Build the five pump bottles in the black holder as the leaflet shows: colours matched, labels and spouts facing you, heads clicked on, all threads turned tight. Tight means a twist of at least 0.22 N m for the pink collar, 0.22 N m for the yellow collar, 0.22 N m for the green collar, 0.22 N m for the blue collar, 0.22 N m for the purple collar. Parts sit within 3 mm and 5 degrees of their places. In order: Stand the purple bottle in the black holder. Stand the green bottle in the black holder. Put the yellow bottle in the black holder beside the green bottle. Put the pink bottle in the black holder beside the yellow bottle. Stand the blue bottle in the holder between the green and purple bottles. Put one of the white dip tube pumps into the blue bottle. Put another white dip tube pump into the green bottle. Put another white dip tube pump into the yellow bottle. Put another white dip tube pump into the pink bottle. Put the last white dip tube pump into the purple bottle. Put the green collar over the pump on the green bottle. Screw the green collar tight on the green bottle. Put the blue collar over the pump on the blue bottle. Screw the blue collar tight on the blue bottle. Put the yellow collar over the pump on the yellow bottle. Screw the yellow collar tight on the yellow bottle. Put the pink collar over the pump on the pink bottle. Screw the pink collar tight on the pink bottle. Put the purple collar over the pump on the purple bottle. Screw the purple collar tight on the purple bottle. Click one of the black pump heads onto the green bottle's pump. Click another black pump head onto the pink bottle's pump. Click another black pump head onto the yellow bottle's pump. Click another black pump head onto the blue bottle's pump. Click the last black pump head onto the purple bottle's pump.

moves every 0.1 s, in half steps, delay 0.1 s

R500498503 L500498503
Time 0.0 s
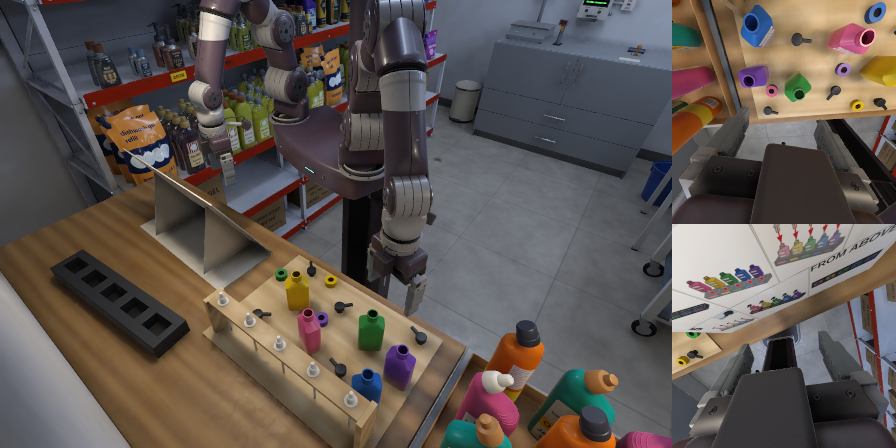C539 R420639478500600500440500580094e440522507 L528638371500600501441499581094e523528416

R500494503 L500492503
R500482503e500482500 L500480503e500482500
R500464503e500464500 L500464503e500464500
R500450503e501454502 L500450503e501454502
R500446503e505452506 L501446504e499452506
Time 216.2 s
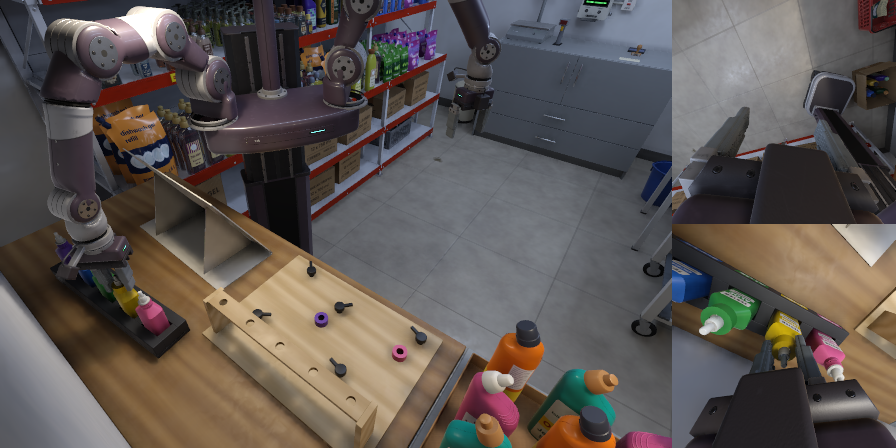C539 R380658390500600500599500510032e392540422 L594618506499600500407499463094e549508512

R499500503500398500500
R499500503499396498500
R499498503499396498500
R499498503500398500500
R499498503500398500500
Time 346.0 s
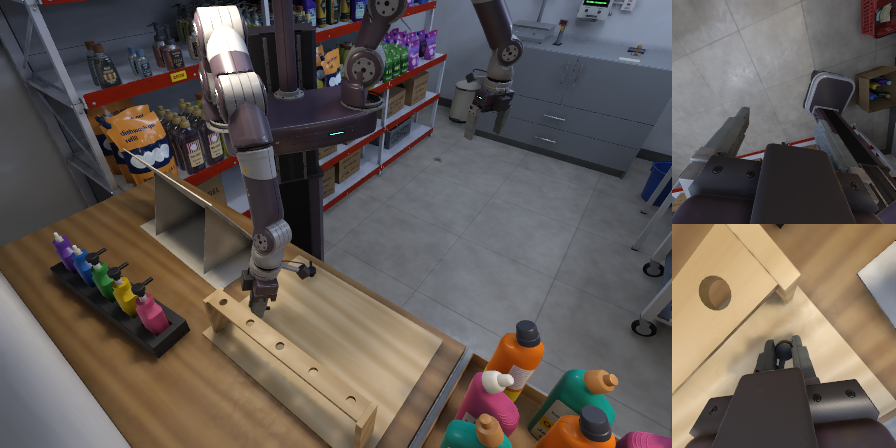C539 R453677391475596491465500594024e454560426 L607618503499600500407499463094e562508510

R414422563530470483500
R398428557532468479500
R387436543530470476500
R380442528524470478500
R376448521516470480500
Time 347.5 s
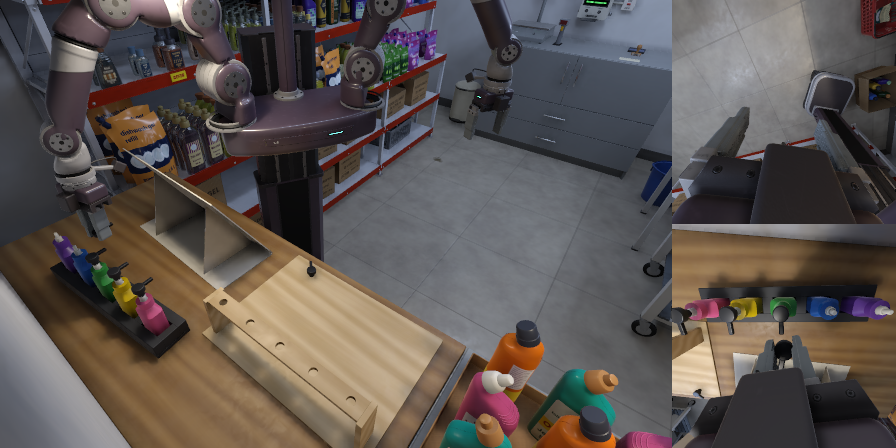C539 R362637410498599485407504536024e393525448 L607618504499600500407499463094e562508510

R423512510486484511500
R460530505
R487530502498498504500
R500516500
hold
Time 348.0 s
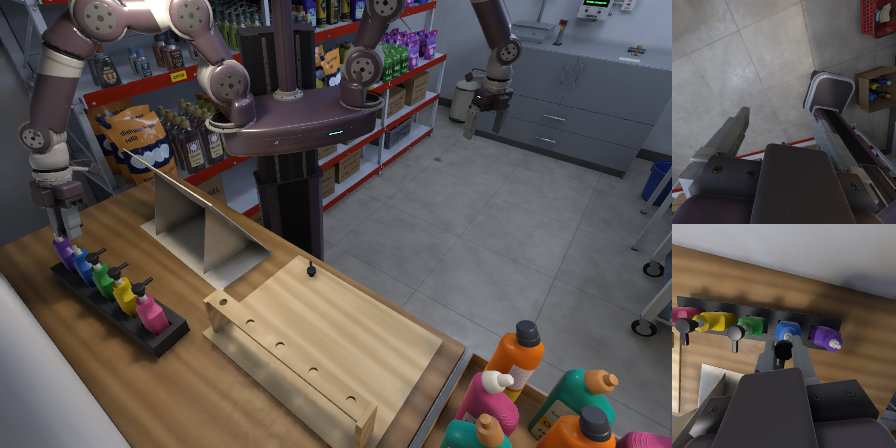C539 R345641412494596473403501524024e385532453 L607618504499600500407499463094e562508510

hold
hold
hold
hold
R502500499
hold
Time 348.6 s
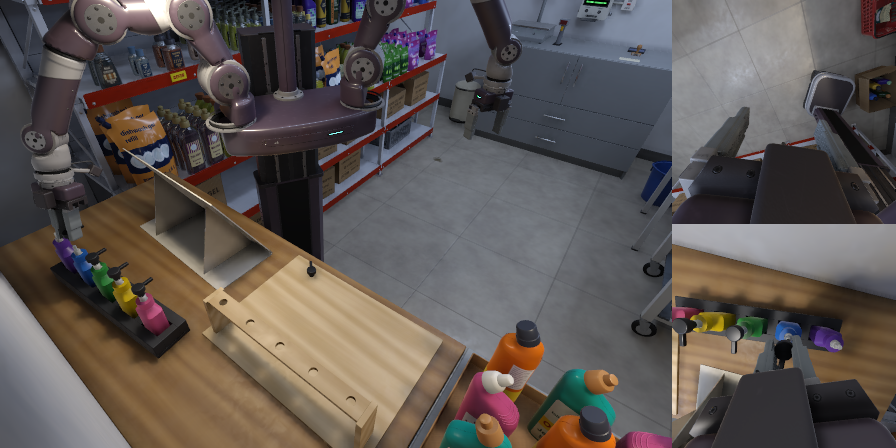C539 R345641412493596473403500524024e385532453 L607618504499600500407499463094e562508510

hold
hold
R497506499
R493514500
R493518500
R496516501
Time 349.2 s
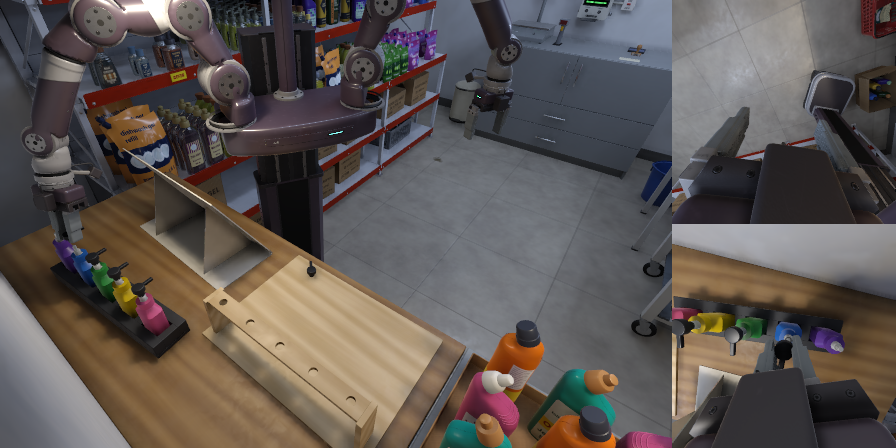C539 R344643412494596473403500524024e384534452 L607618504499600500407499463094e562508510

R498508501
hold
hold
R501498502500498500500
hold
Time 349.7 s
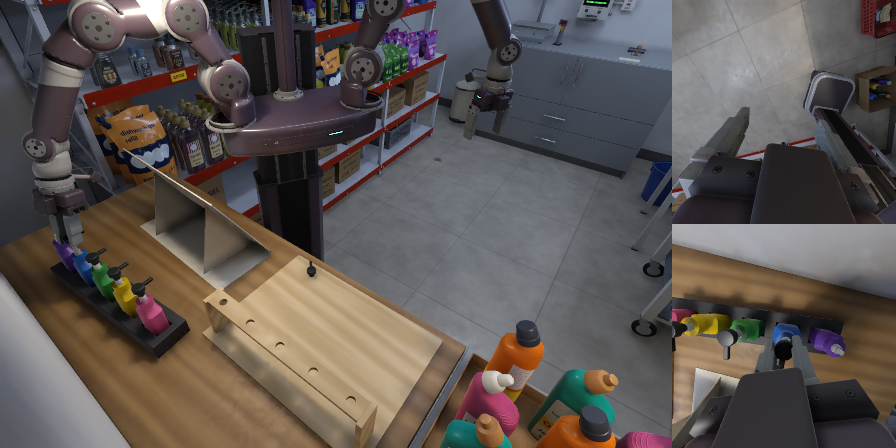C539 R344645412493596473403500524024e383536452 L607618504499600500407499463094e562508510

R500500500
hold
hold
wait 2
R498502501
R498508501500502500500
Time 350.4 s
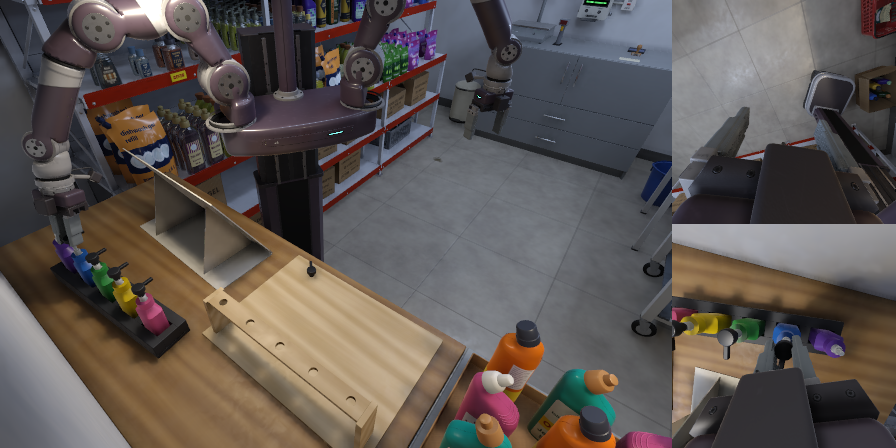C539 R344645412494596473403500523024e383536452 L607618504499600500407499463094e562508510

R498510501
R500510500
hold
R501502502
hold
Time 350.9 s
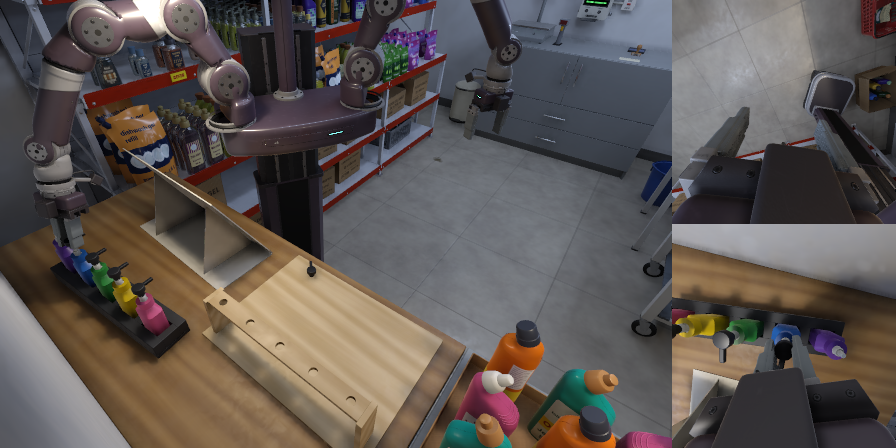C539 R343647412493596473403500524024e383537451 L607618504499600500407499463094e562508510

hold
R500504500
R500508500
hold
hold
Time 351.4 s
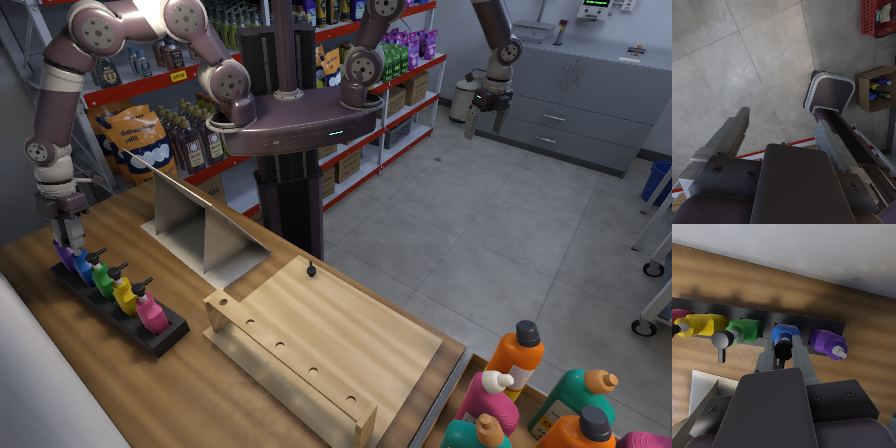C539 R343648412493596473403500524024e382538451 L607618504499600500407499463094e562508510

hold
R500510500
R500518500
R500522500
R500524500
R500522500
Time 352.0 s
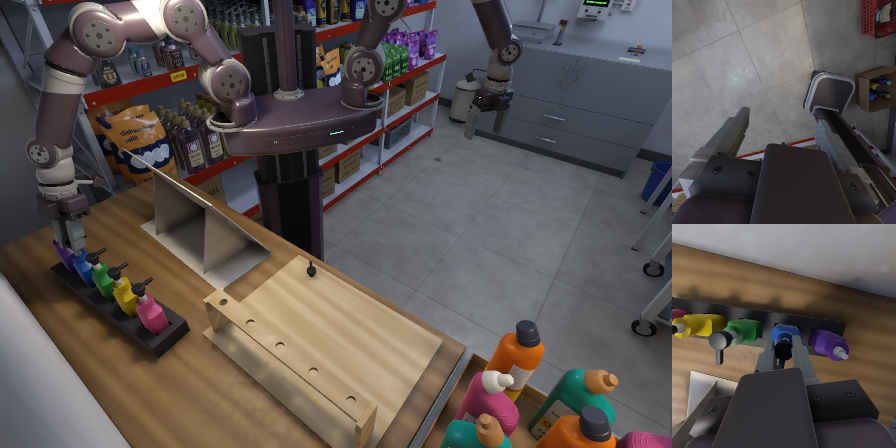C539 R343649412493596473403500524024e382539451 L607618504499600500407499463094e562508510

hold
R500508500
R502500499502498499500
R500498500502494499500
R500496500500492500500
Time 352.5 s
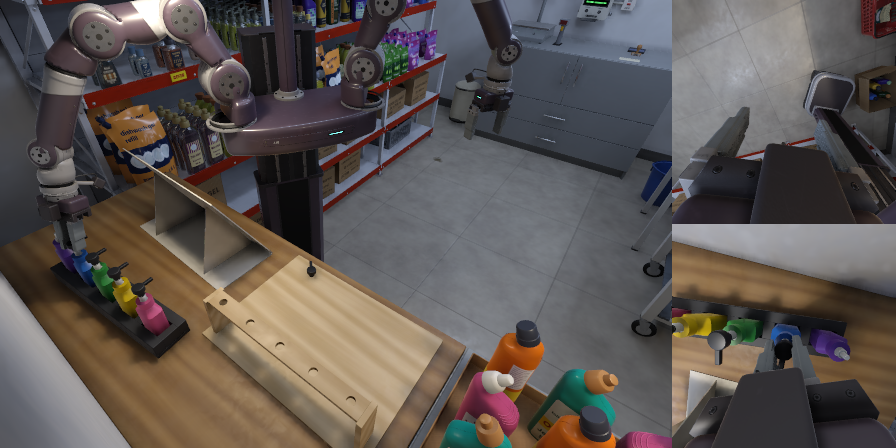C539 R343650412494596473403500523024e382539451 L607618504499600500407499463094e562508510

R500498500500494500500
hold
hold
hold
R500500500500500500522
hold
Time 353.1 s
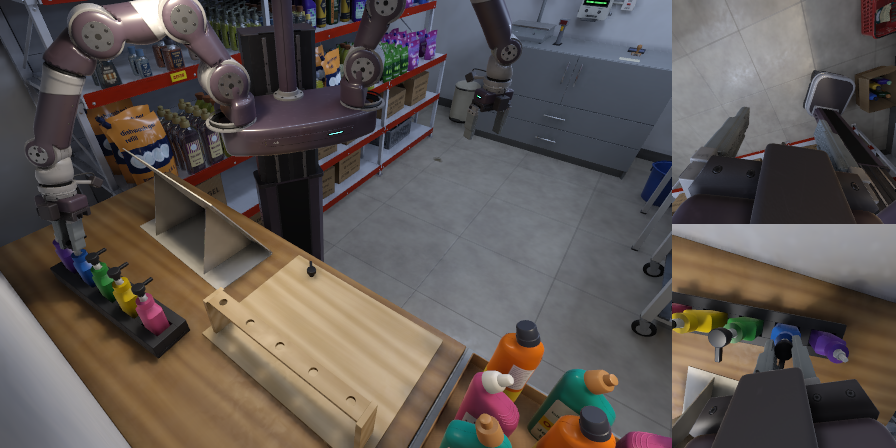C539 R343649412495596473402500520024e382539451 L607618504499600500407499463094e562508510

hold
hold
R501486502
R503462501
R518450498
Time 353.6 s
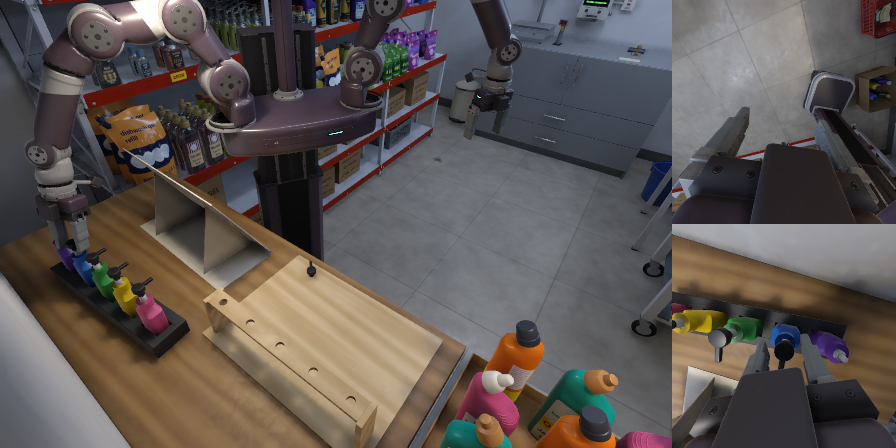C539 R343649412495596473402500520046e382539451 L607618503499600500407499463094e562508510

R543454493
R578470488502500499500
R612486482504500499500
R632500479506500498500
R639506479508500497500
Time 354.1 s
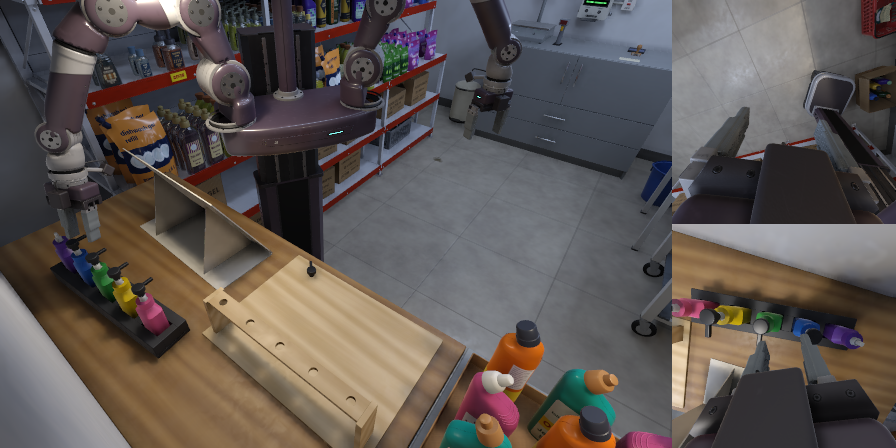C539 R359639410494596474402499520046e393528451 L607618504499600500407499463094e562508510

R639508483507498496500
R639510486508498495500
R637510487509498496500
R638512489509498496500
R639514490509496496500
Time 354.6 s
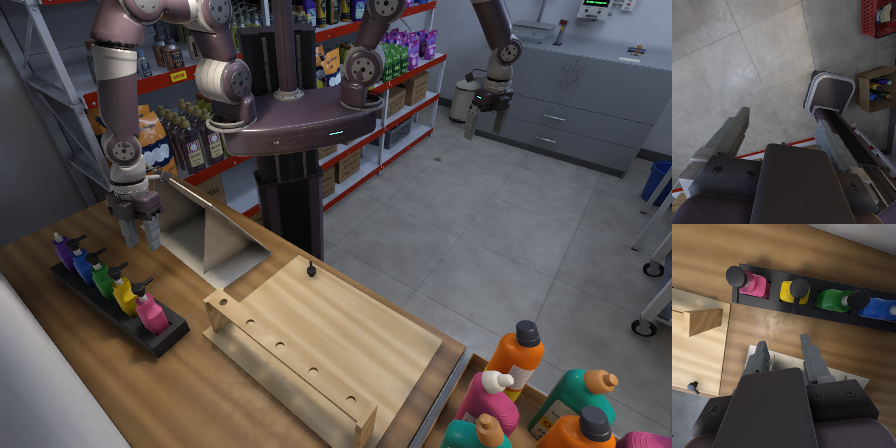C539 R395642406495598481402499520046e410521441 L607618504499600500407499463094e562508510

R639516490509494496500
R639520493509494496500
R638526496509496496500
R637530509509498496500
R631534525508502495500
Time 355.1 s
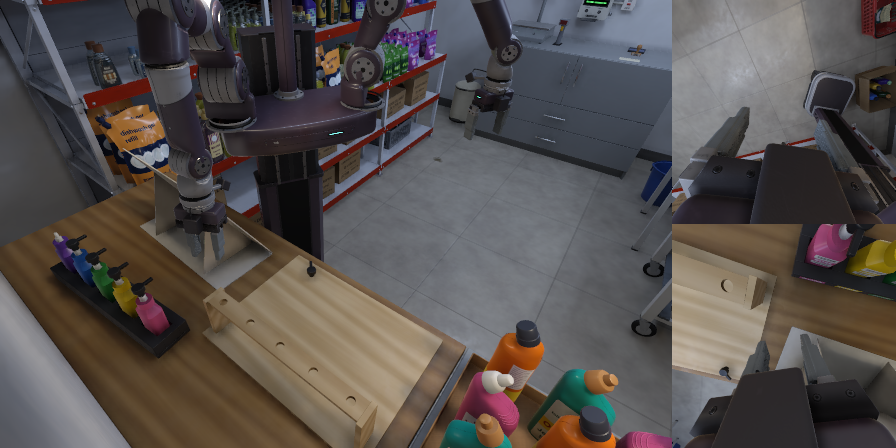C539 R431648405496599490401498517046e432522423 L607618503499600501407499463094e562508510

R626536540507506493500
R623540549506508494500
R620542556507508496500
R616546558507508496500
R609550553504508495500
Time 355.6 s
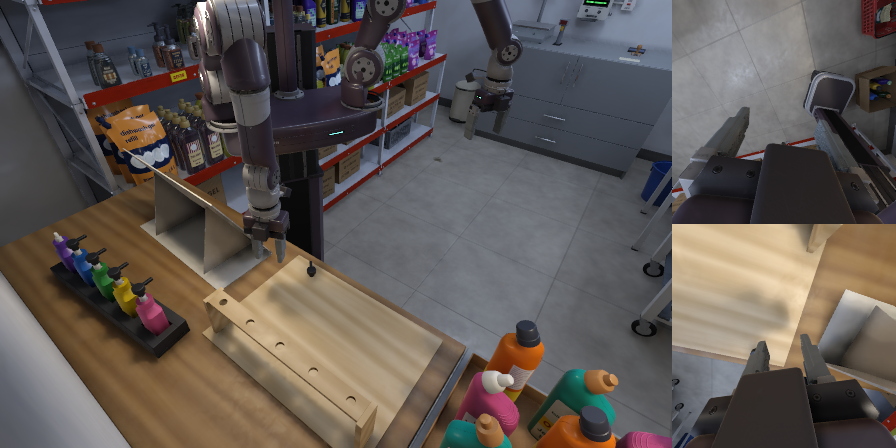C539 R464659417498600497402499522046e460532425 L607618504499600500407499463094e562508510

R595554548504508495500
R569554536
R535548518502502496500
R512534504
R503516501
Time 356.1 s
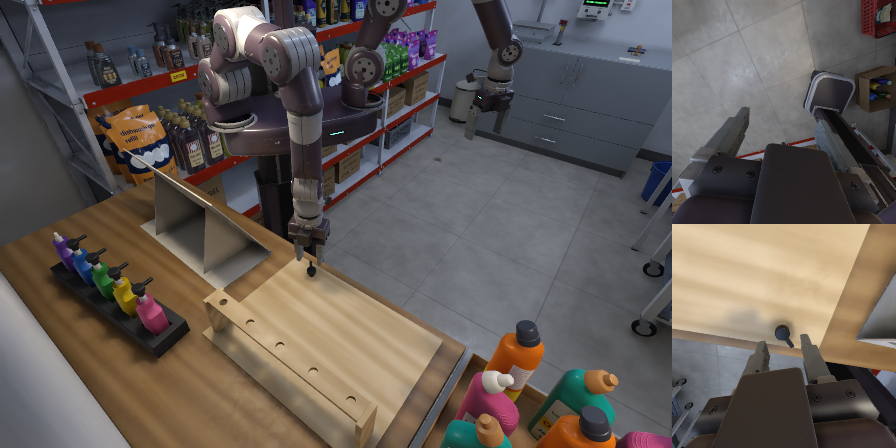C539 R485673428499600500404499527046e478546433 L607618504499600500407499463094e562508510

hold
R498498501
hold
hold
hold
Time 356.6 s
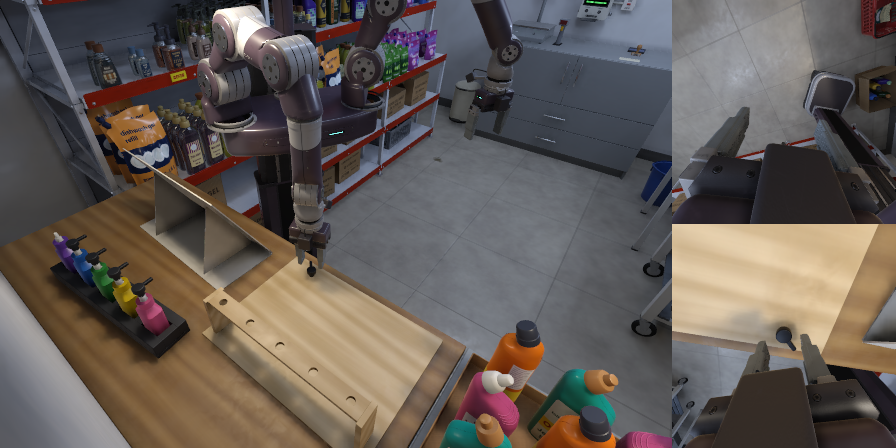C539 R485675428500600500404500527046e478548433 L607618503499600500407499463094e562508510

hold
hold
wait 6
R496506501500486500500
R496516501500472500500
R497528499500462500500
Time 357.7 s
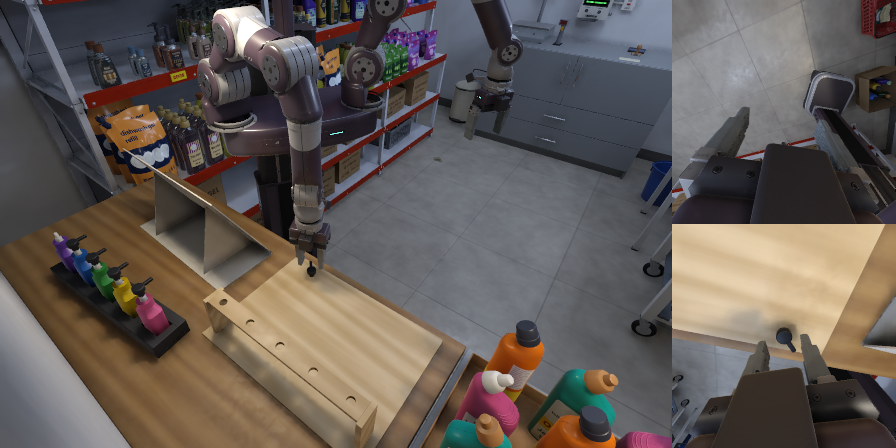C539 R485676428500600500402500520046e478549433 L607618503499600500407499463094e562508510

R496534498499460498500
R496534498499474498500
R497528499
R498516501
hold
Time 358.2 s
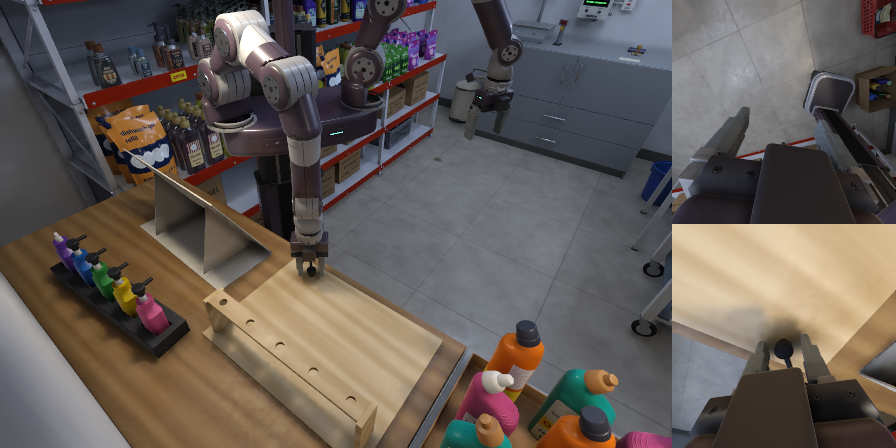C539 R485684427500600500400500498046e477557433 L607618503499600500407499463094e562508510

hold
hold
R497500502
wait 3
R498498501500500500460
R498498501500500500460
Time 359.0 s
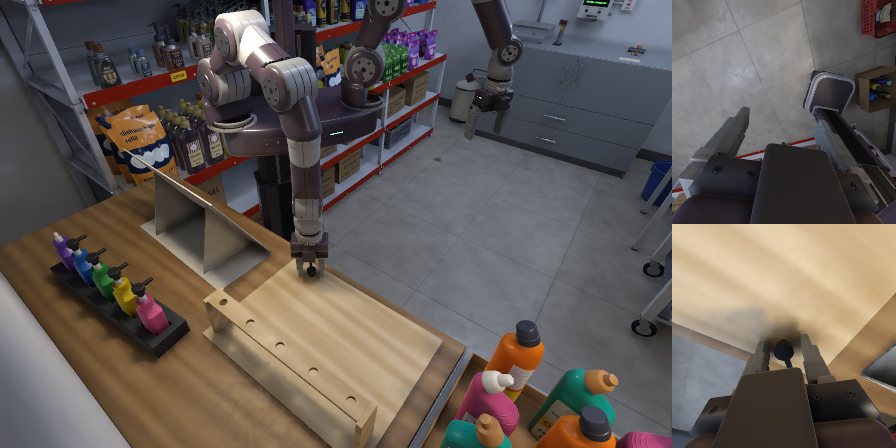C539 R485685427500600500400500499046e477558433 L607618503499600500407499463094e562508510

R498498501500500500460
hold
hold
R497500502500500500474
R498500501
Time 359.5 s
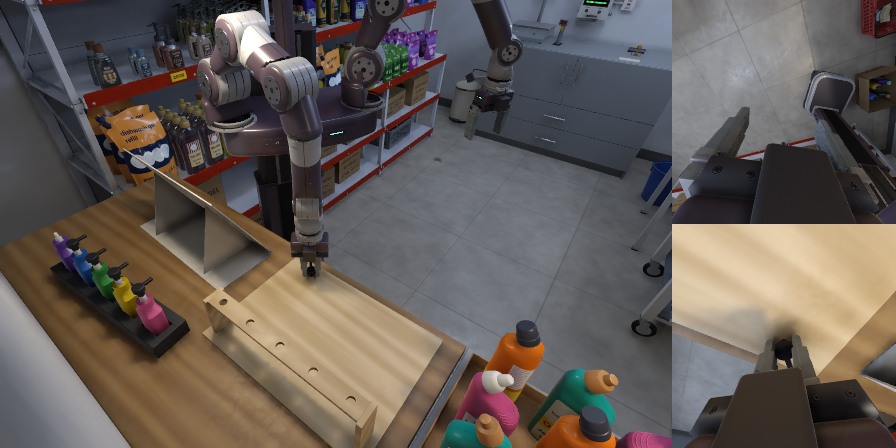C539 R485684427500600500400500499024e477558433 L607618503499600500407499463094e562508510

hold
R497486499
R494462499
R475440490
R444428477500502500500
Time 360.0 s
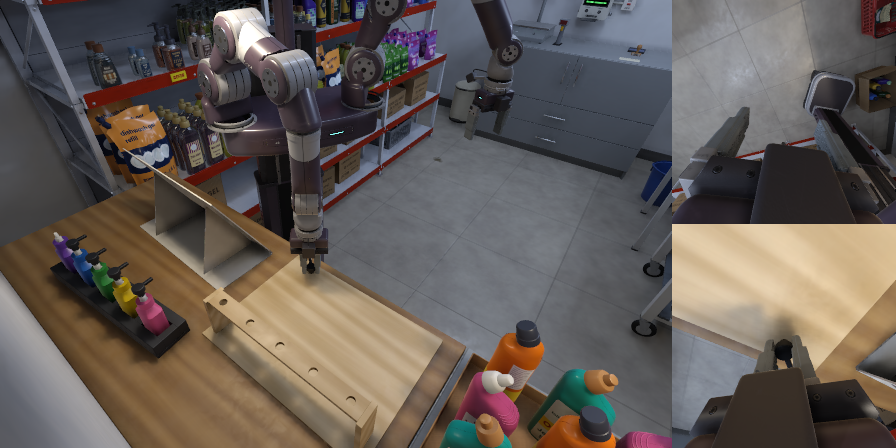C539 R484679427500600500400500499024e477554433 L607618503499600500407499463094e562508510

R414428463
R392432456501504502500
R381436453499504503500
R378440453499504503500
R377446461499506503500
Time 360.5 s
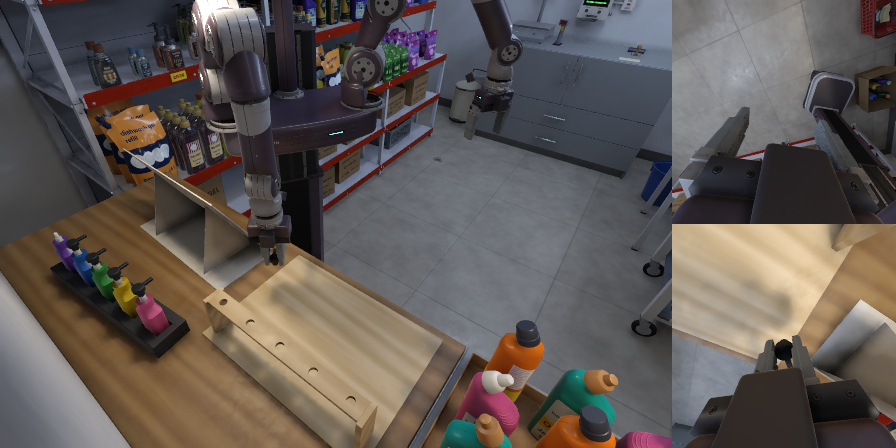C539 R460661415501600500400501501024e457536426 L607618503499600500407499463094e562508510

R374452475499510503500
R380460488499512503500
R396470501499512503500
R410480508502512503500
R415482512501512502500
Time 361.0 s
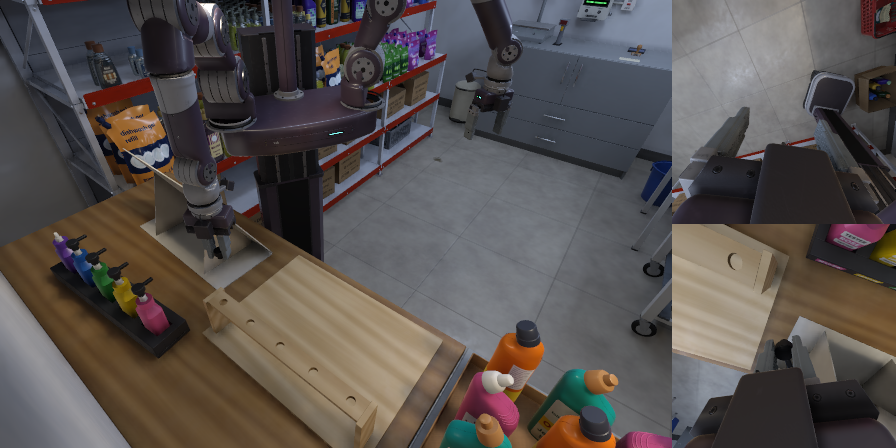C539 R431649408501600499401501510024e431523420 L607618503499600500407499463094e562508510

R403482516501516502500e422484505 Le500502500
R387482517499518503500
R373484521499520503500
R363484525501522502500
R358478523501524502500
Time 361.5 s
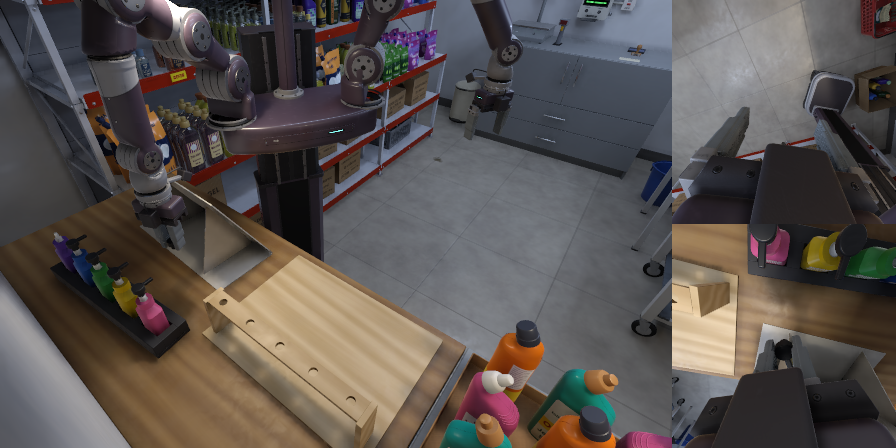C539 R403644411501600499403501526024e410518424 L607618503499600500407499463094e562508510

R358478523501524502500
R359478525501524502500
R358480528502524503500
R359482530502524503500
R359482532501524502500
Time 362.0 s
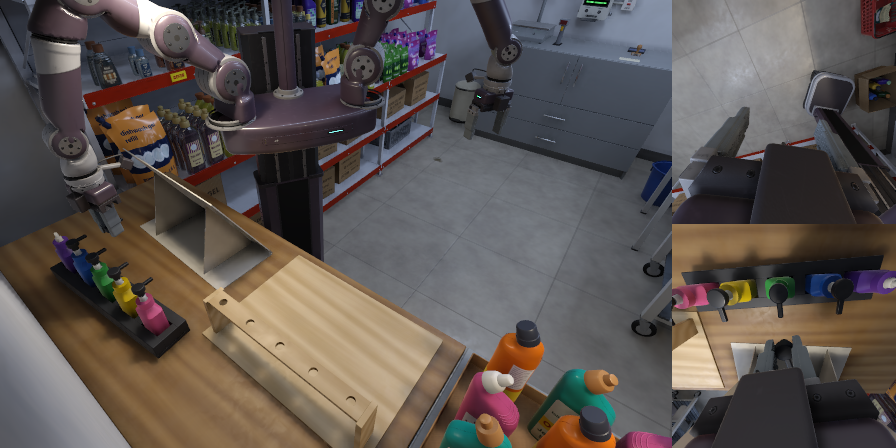C539 R366638416501600500411501546024e388518438 L607618503499600500407499463094e562508510

R360484534499524503500
R363486535501524504500
R375494531502522503500
R394506528501518502500
R431522519499512503500
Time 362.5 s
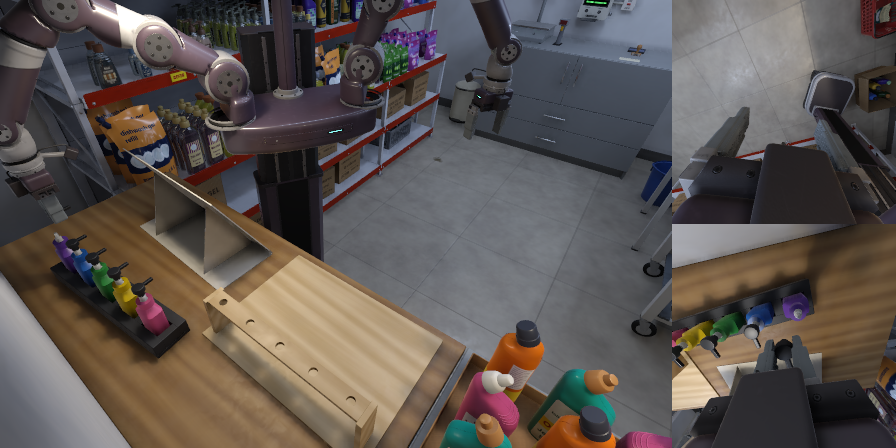C539 R331635424501600500422501563024e373526448 L607618504499600500407499463094e562508510

R468536509
R489530502501502502500
R500514500
hold
hold
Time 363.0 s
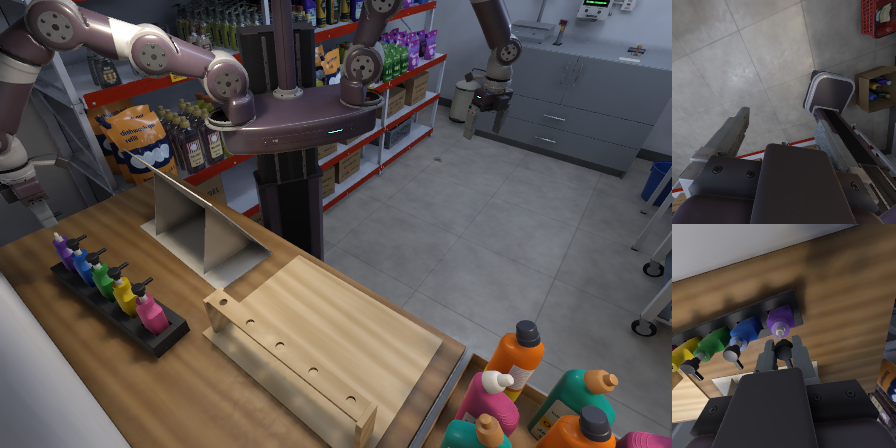C539 R324642425500600500425500566024e367535449 L607618503499600500407499463094e562508510

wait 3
R503498501
hold
R503498501
hold
hold
R503506498
R504514495
